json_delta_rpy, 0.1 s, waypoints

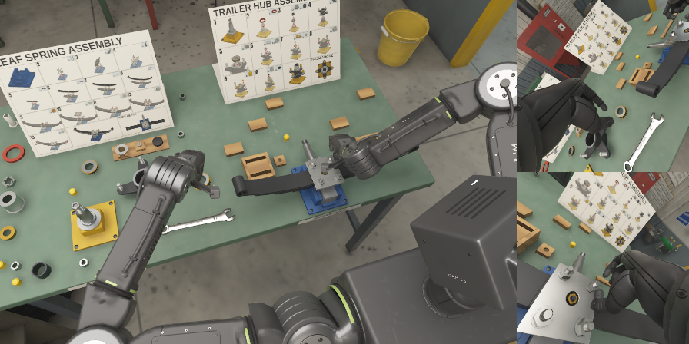R 478 -64 115, 8 -2 -100, 98 -21 8, 14, tips 14 21 91, 15 58 92, 6 36 62, -8 34 55, -18 33 50. L 453 308 233, 1 0 -100, -91 42 -1, 6, tips 12 -26 104, 13 -52 105, 5 -36 63, -8 -34 56, -18 -33 50. Base. Camera 38 318 988, 45 -17 -88, -30 -95 3

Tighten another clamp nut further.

{"right": {"position": {"x": 0.1, "y": -0.1, "z": -0.4}, "rotation": {"roll": 0.0, "pitch": 0.0, "yaw": -0.3}, "grip": 0.18, "thumb": {"thumb_x": -0.3, "thumb_y": -0.2, "thumb_z": 0.1}, "index": {"index_x": 0.1, "index_y": 0.5, "index_z": 0.0}, "middle": {"middle_x": -0.4, "middle_y": 0.3, "middle_z": -0.4}, "ring": {"ring_x": 0.0, "ring_y": 0.1, "ring_z": 0.3}, "little": {"little_x": 0.4, "little_y": 0.0, "little_z": -0.3}}, "left": {"position": {"x": 0.5, "y": -0.6, "z": -0.1}, "rotation": {"roll": 0.0, "pitch": 0.1, "yaw": -0.4}, "grip": 0.06, "thumb": {"thumb_x": -0.4, "thumb_y": -0.2, "thumb_z": 0.4}, "index": {"index_x": -0.5, "index_y": -0.6, "index_z": 0.1}, "middle": {"middle_x": -0.1, "middle_y": 0.2, "middle_z": -0.7}, "ring": {"ring_x": -0.1, "ring_y": 0.1, "ring_z": -0.7}, "little": {"little_x": 0.4, "little_y": 0.0, "little_z": 0.0}}, "base": {"forward": -0.1, "left": 0.2, "turn_left": 0.0}}
